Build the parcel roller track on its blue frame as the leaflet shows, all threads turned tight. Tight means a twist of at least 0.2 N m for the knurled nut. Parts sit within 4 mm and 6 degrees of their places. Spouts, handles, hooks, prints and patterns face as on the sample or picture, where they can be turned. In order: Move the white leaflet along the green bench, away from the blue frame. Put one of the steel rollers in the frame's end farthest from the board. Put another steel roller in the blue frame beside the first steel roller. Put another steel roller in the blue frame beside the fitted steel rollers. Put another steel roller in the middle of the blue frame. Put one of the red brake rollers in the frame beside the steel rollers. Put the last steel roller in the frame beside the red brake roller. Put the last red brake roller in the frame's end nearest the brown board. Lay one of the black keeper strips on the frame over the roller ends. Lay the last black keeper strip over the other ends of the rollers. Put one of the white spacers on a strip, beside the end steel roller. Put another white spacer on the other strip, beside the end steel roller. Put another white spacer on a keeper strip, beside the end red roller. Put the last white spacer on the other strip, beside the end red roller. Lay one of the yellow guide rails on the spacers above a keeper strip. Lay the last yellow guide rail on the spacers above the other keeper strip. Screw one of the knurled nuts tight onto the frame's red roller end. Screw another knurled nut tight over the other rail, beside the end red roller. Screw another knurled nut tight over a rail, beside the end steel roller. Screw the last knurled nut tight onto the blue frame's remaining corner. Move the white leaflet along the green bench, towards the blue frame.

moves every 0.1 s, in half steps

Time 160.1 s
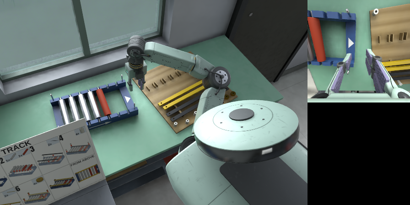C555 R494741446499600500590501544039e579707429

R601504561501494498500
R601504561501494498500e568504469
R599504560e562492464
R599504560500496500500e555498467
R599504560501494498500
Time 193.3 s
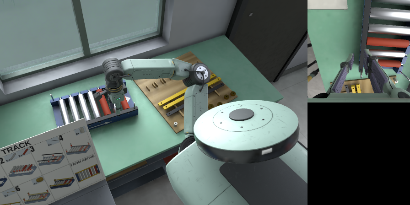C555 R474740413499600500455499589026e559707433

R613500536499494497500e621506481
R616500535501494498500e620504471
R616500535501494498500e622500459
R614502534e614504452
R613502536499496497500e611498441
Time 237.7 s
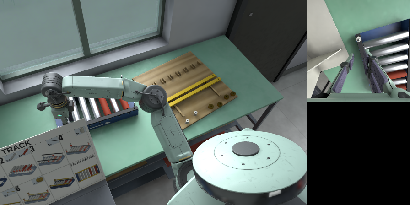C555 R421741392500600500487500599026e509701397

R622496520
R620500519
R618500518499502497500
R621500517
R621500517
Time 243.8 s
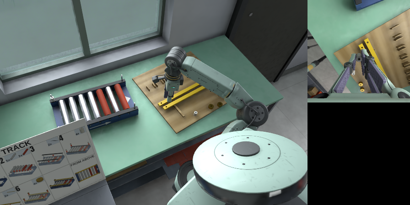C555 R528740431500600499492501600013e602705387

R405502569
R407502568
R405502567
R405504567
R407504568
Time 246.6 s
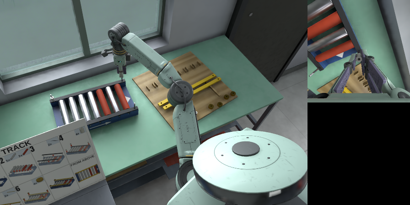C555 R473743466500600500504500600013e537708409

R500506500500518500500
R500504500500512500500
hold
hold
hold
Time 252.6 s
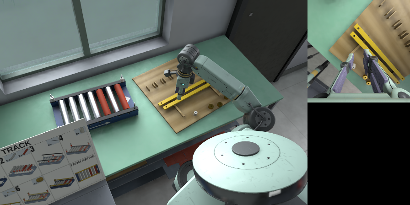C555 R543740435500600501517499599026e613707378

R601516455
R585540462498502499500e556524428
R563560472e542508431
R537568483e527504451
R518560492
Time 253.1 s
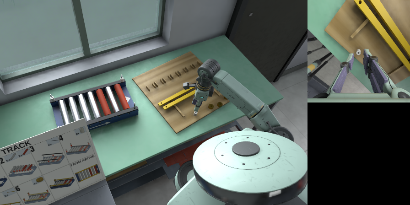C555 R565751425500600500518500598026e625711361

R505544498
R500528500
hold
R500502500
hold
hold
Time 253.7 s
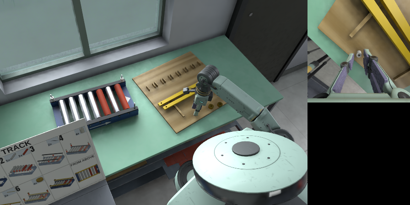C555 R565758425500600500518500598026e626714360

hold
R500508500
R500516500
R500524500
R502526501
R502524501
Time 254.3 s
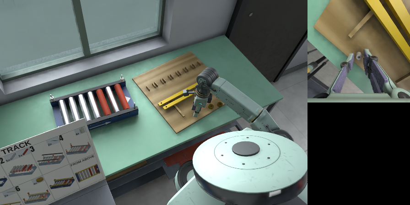C555 R565761425500600500518500598026e627716360

R500516500
hold
hold
R500500500
R500500500500500500481
hold
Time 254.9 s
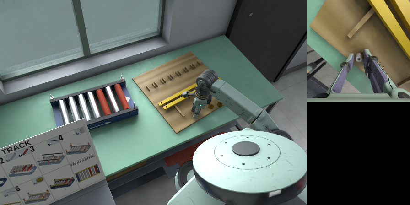C555 R566764425500600500518500598026e627717360

hold
hold
hold
hold
hold
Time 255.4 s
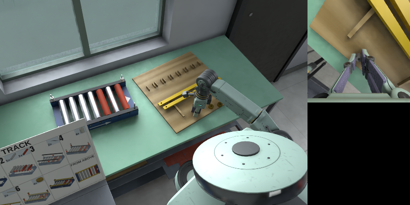C555 R566764425500600500518500598014e627717360

hold
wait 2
R500490500
R500476500
R500450500
R496430500
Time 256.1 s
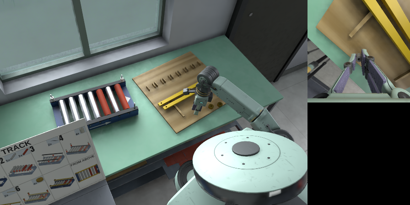C555 R566757425500600500518500598013e627715360

R476416501
R451418499
R421436498e459464548
R399460497e453484567
R388482499e446488573
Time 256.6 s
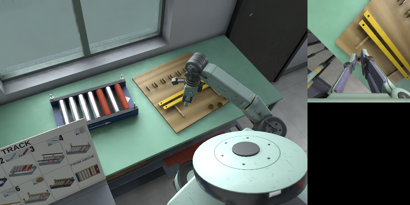C555 R548741424501600500518500598013e618705370

R388494499e444494574
R386498498e439498574
R384500498e431498573
R386502498e428496565
R384500498e419500566
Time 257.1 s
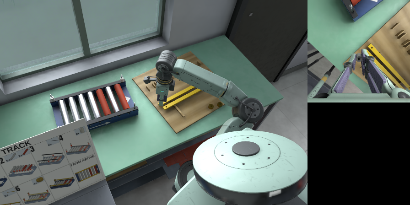C555 R519740424501600500518500598013e601703388

R392500499e420508562
R401500498e422506552
R418500499
R435500499
R457500500
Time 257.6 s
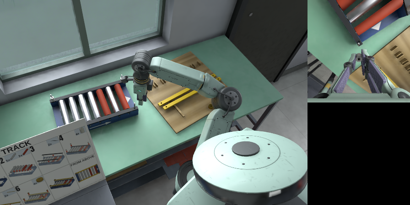C555 R497740424501600500518500598013e582703400

R472500499
hold
hold
R500502500
hold
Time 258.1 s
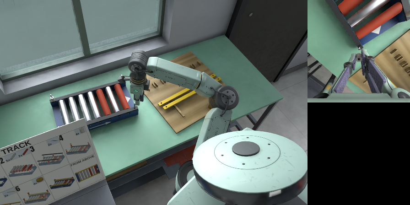C555 R495740424500600500518500598013e579703401

hold
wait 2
R493500501
R486502503
R479506504
R481510505500502500500
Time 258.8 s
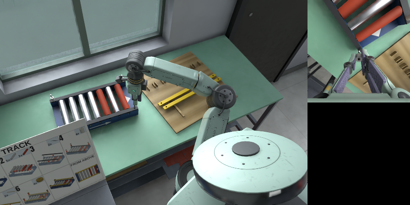C555 R492741424500600500518500598013e577703402

R488510504500508500500
R496508500500516500500
R500506500500520500500
R500506500499520502500
R500506500499518502500
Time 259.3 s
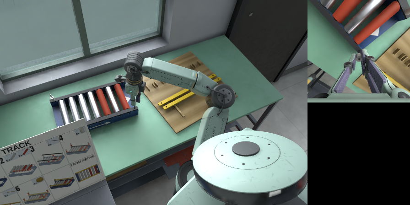C555 R491743424500600500532500595013e576702402

R500506500500518500500
hold
hold
hold
R500510500
R500518500
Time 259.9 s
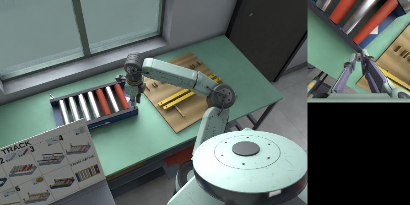C555 R491745424500600500538500592013e576702402

R500516500
hold
hold
hold
R500506500
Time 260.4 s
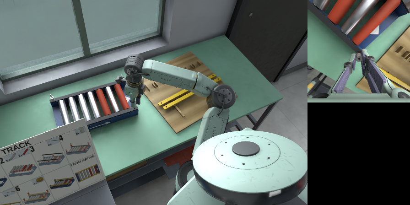C555 R491747424500600500538500592013e577703402

R500512500
R500518500
R500520500
R500522500
R500522500
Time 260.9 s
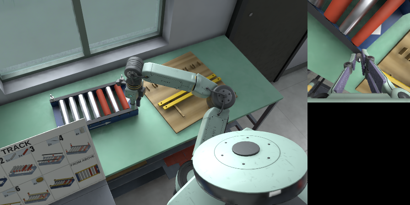C555 R490751424500600500538500593013e577705403

R500516500
R502510501500502500512
hold
hold
hold
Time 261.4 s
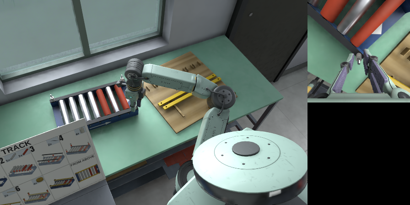C555 R491753424500600500539500592026e578706403

hold
hold
R498488499
R500474500
R504452502500502500500
R510440506500506500500
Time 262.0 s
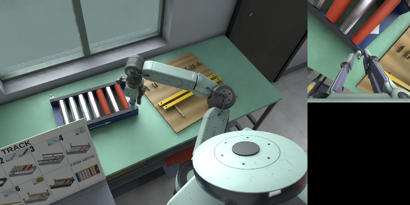C555 R491746425500600500540500592026e577704402

R521450513500520500500
R535470519500532500500
R549486529500540500500
R559492535500542500500
R561496536500540500500e537502483
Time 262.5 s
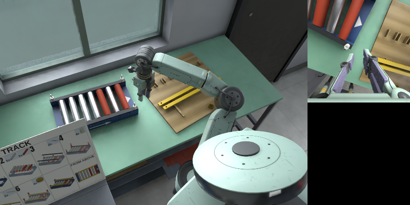C555 R502740431500600500565500576026e583699397

R561500536501540498500e535522495
R557500534501540498500e530522495
R555502534500542500500
R554500531500540500500
R554500531500540500500e524506488
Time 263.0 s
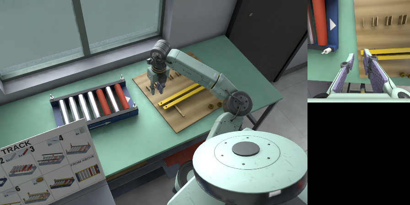C555 R517740440499600500588500548026e591702394

R554500533501540498500e521518496
R555500534501542498500e520520498
R555500534500542500500e521508491
R554500531500540500500
R554500531500540500500
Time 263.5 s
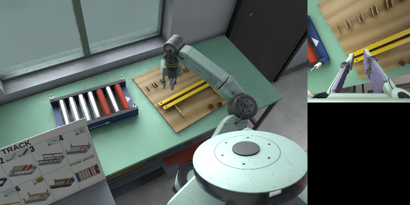C555 R531740448500600500599500513026e597705392

R556500532500540500500
R555500534500540500500
R555500534501542498500
R554500533501542498500e508504497
R554500531500540500500e509512499
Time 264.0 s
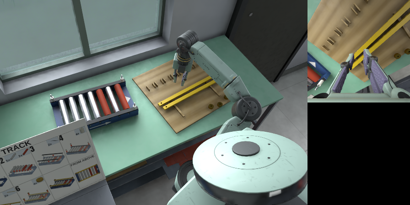C555 R545740457500600500597500476026e600704390

R556502532500540500500
R554502531500540500500
R554500533501540498500
R555500534501542498500
R554502533500540500500
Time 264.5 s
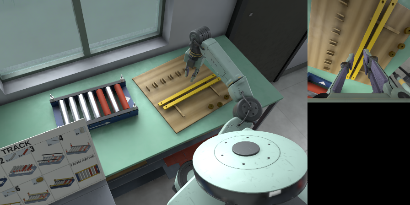C555 R558740464500600500584500446026e601705389

R550504531500540500500
R547510528500542500500
R540516523501540498500
R540532523501534498500
R537546522501524498500
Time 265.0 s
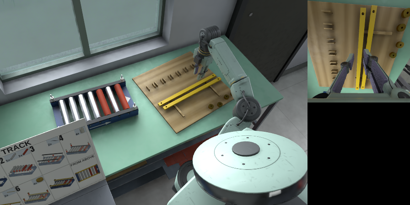C555 R569744471500600500561500421026e601707390

R526558515500512500500
R514558508
R505546504
R502528501
R500512500
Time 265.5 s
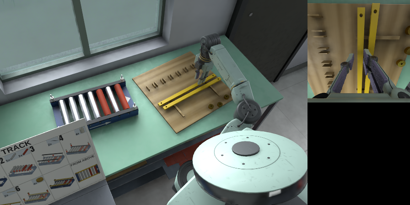C555 R573756473500600500557500418026e604712390

hold
hold
R500500500
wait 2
R500502500499500497500
R500502500495500496500
R500504500488500493500
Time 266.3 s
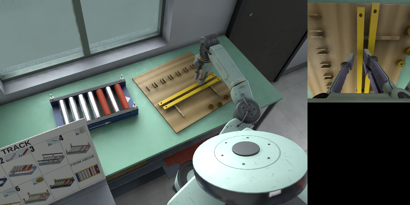C555 R573757473502600498557497418026e603712391

R500504500483500489500
R497506501480500485500
R498508499480500485500
R500508500482500486500
R500506500485500489500
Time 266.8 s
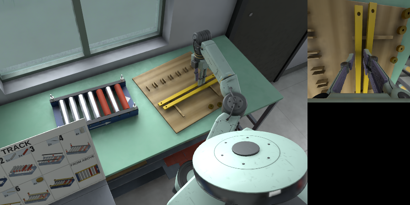C555 R573759473512598482555479420026e592713399

R500508500490500492500
R500514500495500496500
R500516500
R500514500498500499500
R500510500
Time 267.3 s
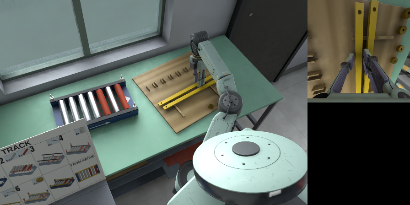C555 R573762473516596477554472421026e589714401

hold
R496502505
R495502507504500502500
R496502505513500510500
R502502501525500517500
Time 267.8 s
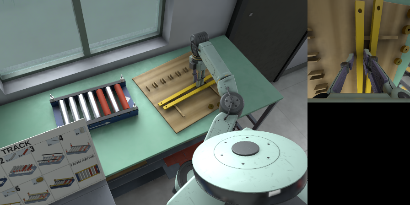C555 R572763474514597480555476420026e591715400

R506502496532500522500
R505500493530500521500
R502500496520500515500
hold
hold
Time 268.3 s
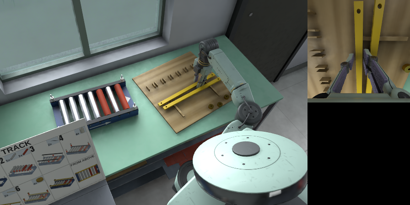C555 R573763473500600500557500418026e606715390

R500500500499500502483
hold
hold
hold
hold
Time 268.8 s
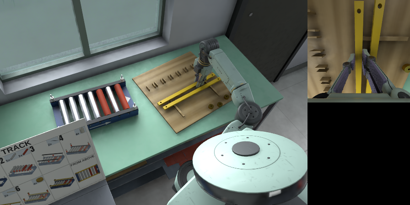C555 R573763473499600500557500418018e606715390

hold
hold
hold
R500490500
R500476500
R498450499
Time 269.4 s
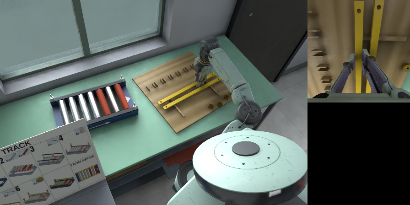C555 R573761473500600500557500418017e605714390

R496430498
R486412498
R467408495498502499500
R435422489498504499500e460466514
R410450482501506498500e466486519
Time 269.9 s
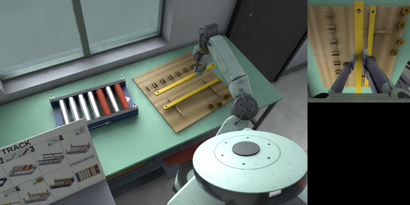C555 R569742473500600500556500417017e598705391

R394474480500506500500e468492519
R391488481e464492520
R389494480499504502500e459496526
R387500480500504500500e456502527
R387500480500506500500e452502528
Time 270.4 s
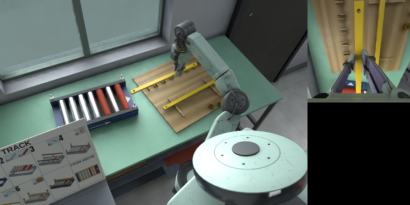C555 R539737467500600500552500415017e588704397

R387500480499506502500
R387500480499506502500
R391500481
R387498481500504500500
R389498480499506502500
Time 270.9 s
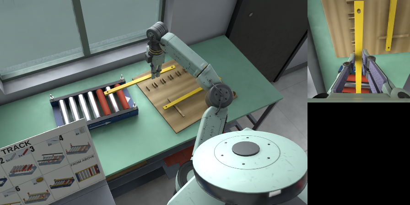C555 R513737463501600500549500413017e573702403

R389500480499506502500
R389500480501504503500
R389500480502504501500
R389500480500504500500
R389500480500504500500
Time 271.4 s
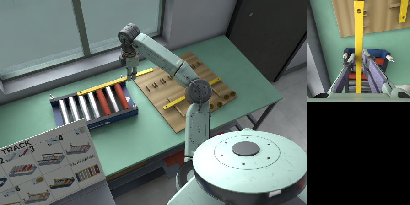C555 R481737457501600500544499410017e552702407

R389502480502504501500
R394502480501504503500
R405506483499504502500
R421510487499504502500
R441512491502504501500
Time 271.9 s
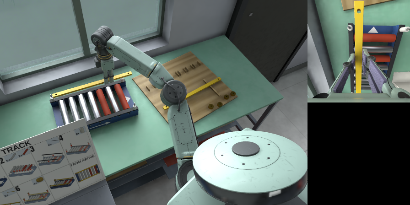C555 R456738452500600499541499409017e528704405

R464512494
R482512497
R494508500
hold
hold
hold
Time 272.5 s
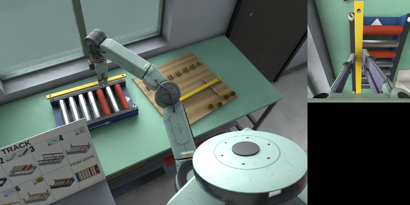C555 R451741451500600500540500408017e524705405

hold
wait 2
R498502506
R497502512
R494504519500502500500
R491506522
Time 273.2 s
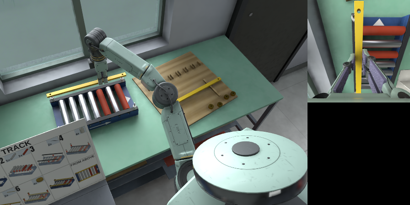C555 R450741454500600500539500408017e522706404

R492510520
R494512515
R499510508
R499506502
R498506499
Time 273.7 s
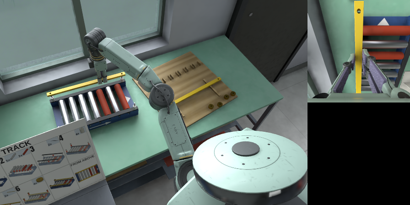C555 R449744457500600500539500408017e518708404

R498506499
R498508499
R500510500
hold
R502502501
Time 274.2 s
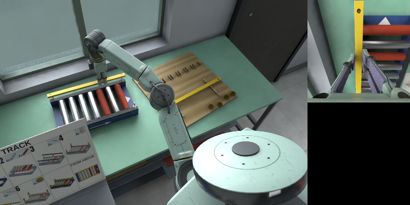C555 R449746457500600500539500408017e519708404

hold
hold
R500510500
R500518500
hold
R500506500501498498500
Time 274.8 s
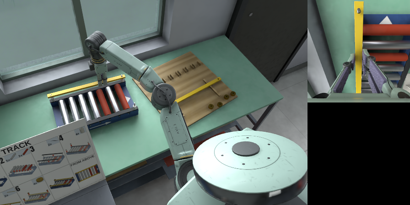C555 R449748457499600500539500408017e520709405

hold
hold
hold
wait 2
R500500500
R500502500
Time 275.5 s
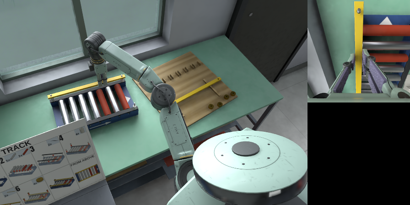C555 R449748457500600500540500408017e520709405

R500506500499500502510
R500506500499500502508
hold
hold
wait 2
R500488500
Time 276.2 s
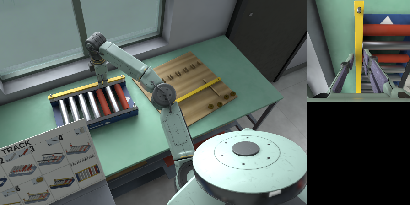C555 R449749457500600500540500408026e521710406

R504474500
R528464501500498500500
R559466505
R589476509500496500500
R611488509
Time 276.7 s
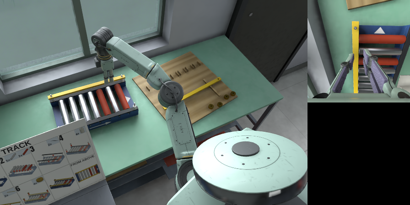C555 R459742457500600501541501409026e530705407

R620498508498496499500
R622502509498496499500
R617504509498494499500
R618506508
R618508508498496499500
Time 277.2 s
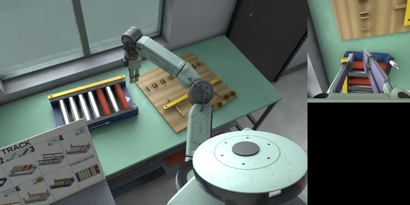C555 R490742460500600500545501411026e560703407

R619506510498496499500e594510482
R621506511498494499500
R619506510500494500500
R620506508
R618506508498496499500
